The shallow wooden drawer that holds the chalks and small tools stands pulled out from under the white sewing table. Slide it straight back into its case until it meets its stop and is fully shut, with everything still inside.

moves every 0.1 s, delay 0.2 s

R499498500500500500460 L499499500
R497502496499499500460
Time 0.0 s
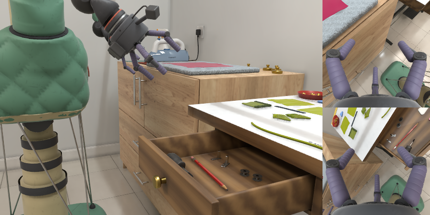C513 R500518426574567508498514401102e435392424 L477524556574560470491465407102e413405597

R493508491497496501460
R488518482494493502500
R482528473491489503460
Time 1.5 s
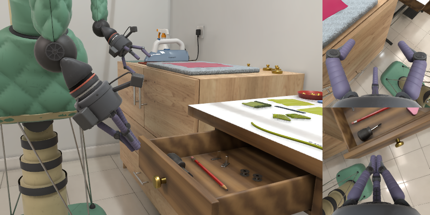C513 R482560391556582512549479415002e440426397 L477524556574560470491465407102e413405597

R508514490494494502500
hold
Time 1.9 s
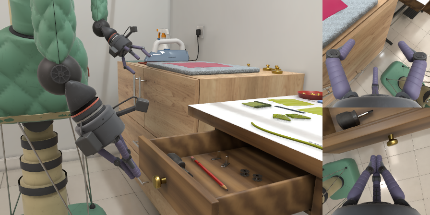C513 R484569385552585511558474423002e442432395 L477524556574560470491465407102e413405597

hold
hold
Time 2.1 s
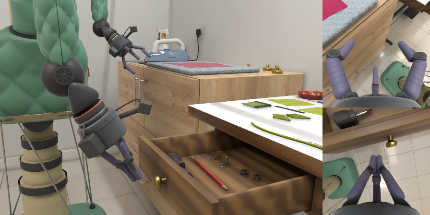C513 R485569385552585510559473423002e442432395 L477524556574560470491465407102e413405597

hold
hold
R499497501
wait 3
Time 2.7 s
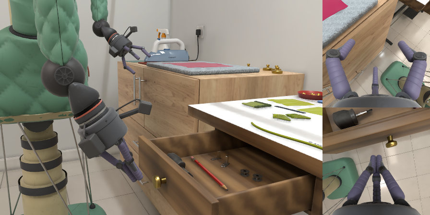C513 R485569385552585510558473423002e442432395 L477524556574560470491465407102e413405597

hold
R504499502
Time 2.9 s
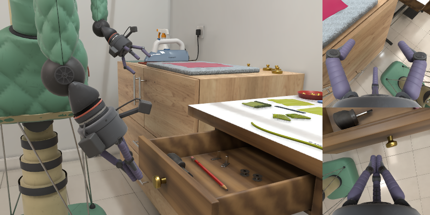C513 R485569385552585510558473423002e442432395 L477524556574560470491465407102e413405597

R510499504
R517499507501501499500
R521499509
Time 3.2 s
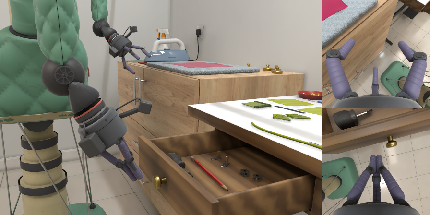C513 R485569385552585510558473423002e443432395 L477524556574560470491465407102e413405597

R523498510500500498500
R524498511500500498500
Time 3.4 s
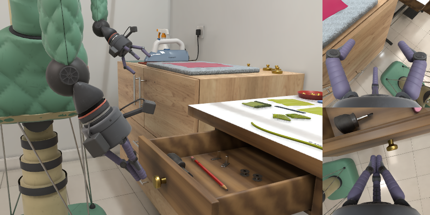C513 R488569386552585510558473423002e444433396 L477524556574560470491465407102e413405597

R527498513500500497500
R533498515
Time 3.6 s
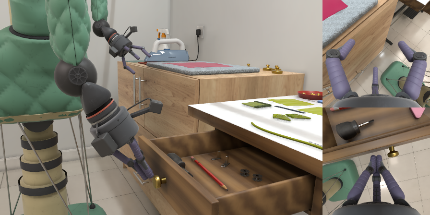C513 R492569388553584510558473423002e446433397 L477524556574560470491465407102e413405597

R541498518501500497500
R547498521501500496500
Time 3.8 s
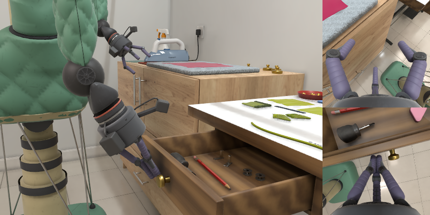C513 R496569389554584510557472423002e448434399 L477524556574560470491465407102e413405597

R550498523501500496500
R552498523501500496500
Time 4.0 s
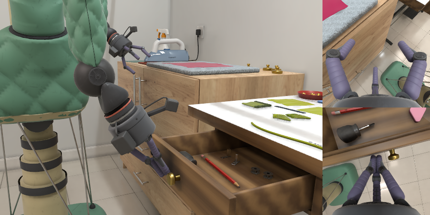C513 R502569392555583510557472423002e452435401 L477524556574560470491465407102e413405597

R552497524501500496500
R552497523501500496500
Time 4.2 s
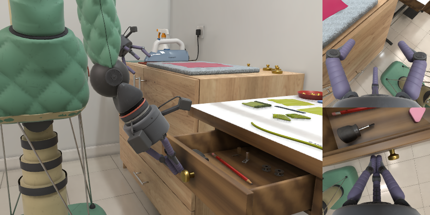C513 R511569396557582511556471423002e455436403 L477524556574560470491465407102e413405597

R550497522501500496500
R547497521501500496500
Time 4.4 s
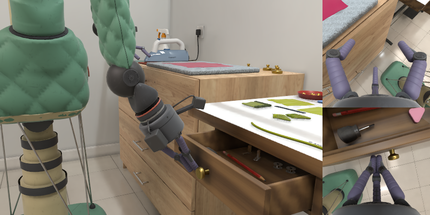C513 R519569399558581511556471422002e459438406 L477524556574560470491465407102e413405597

R541497518
R534497515500500497500
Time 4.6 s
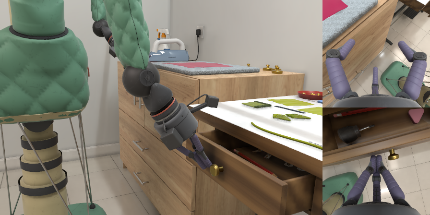C513 R527569402559580512555470422002e462439408 L477524556574560470491465407102e413405597

R525498512
R518498509
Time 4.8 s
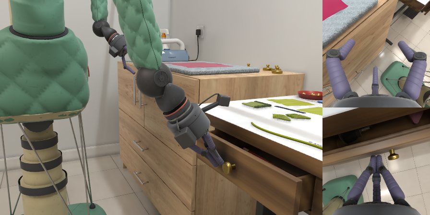C513 R533569405560579512555470422002e465441410 L477524556574560470491465407102e413405597

R513498507
R510498505
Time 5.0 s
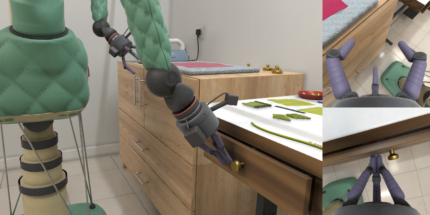C513 R538569407561578512555469422002e466442411 L477524556574560470491465407102e413405597

R507498504
hold
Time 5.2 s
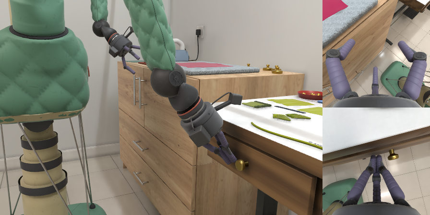C513 R540569408562578512554469422002e467442412 L477524556574560470491465407102e413405597

hold
hold
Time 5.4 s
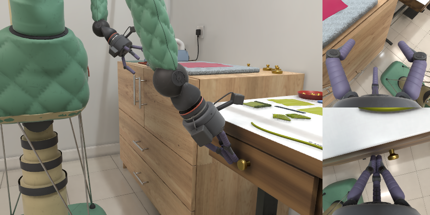C513 R540569408561578511554469422002e467442412 L476524556574560470491465407102e413405597

R496497499
R486497495500499499540
R470494488500499499540
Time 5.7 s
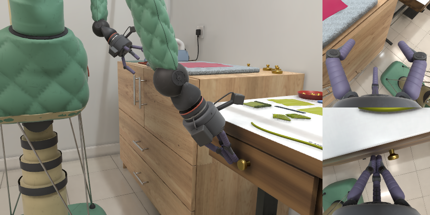C513 R540569408561578511554469422002e467442412 L477524556574560470491465407102e413405597

R453492482500500500540
R444486477500500500540
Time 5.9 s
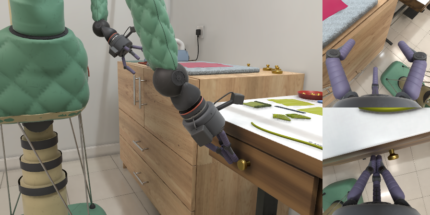C513 R539569407562578512555468423002e466441411 L477524556574560470491465407102e413405597

R442480476500500501540
R446477478500500501540e474472484
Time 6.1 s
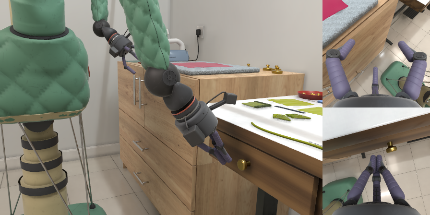C513 R531568404562578512555468423014e461438408 L477524556574560470491465407102e413405597

R454476482500500501540
R465478486500500501540
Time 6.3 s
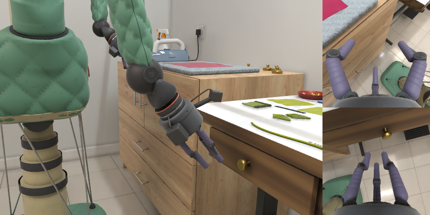C513 R522565400561578511555468422051e456434406 L477524556574560470491465407102e413405597

R475482490
R485488495
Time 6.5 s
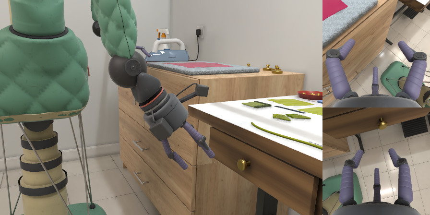C513 R515561397561578511555469422084e453430404 L477524556574560470491465407102e414405597

hold
hold
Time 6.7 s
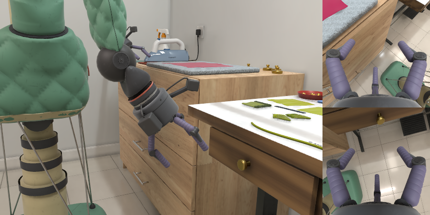C513 R511559396561579511555469422101e451427404 L477524556574560470491465407102e414405597

R498498500
hold
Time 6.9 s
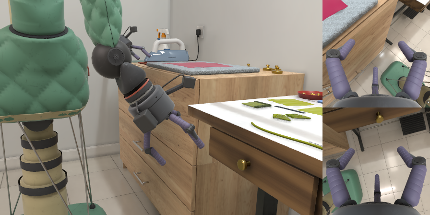C513 R510558396561579511555469422101e451427404 L477524556574560470491465407102e414405597

hold
hold
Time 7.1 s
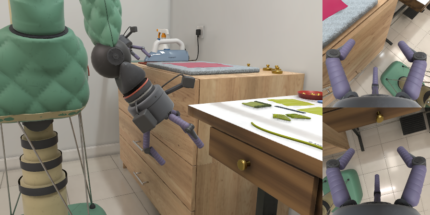C513 R510558395561579511555469422101e451427404 L477524556574560470491465407102e414405597

hold
hold
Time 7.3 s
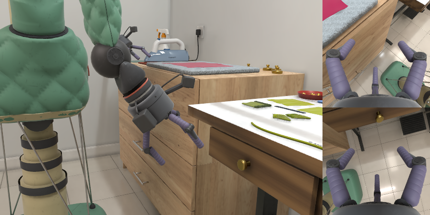C513 R510558395561579511555469422101e451427404 L477524556574560470491465407102e414405597

hold
hold
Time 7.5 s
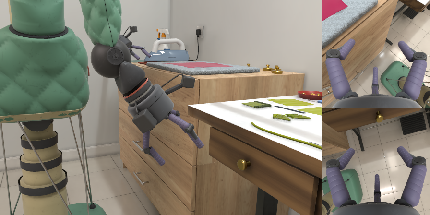C513 R510558395560579511555469422101e451427404 L477524556574560470491465407102e414405597

hold
hold
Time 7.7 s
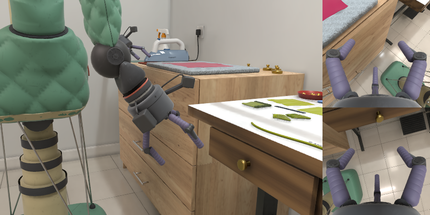C513 R510558395560579511555469422101e451427404 L477524556574560470491465407102e414405597

done
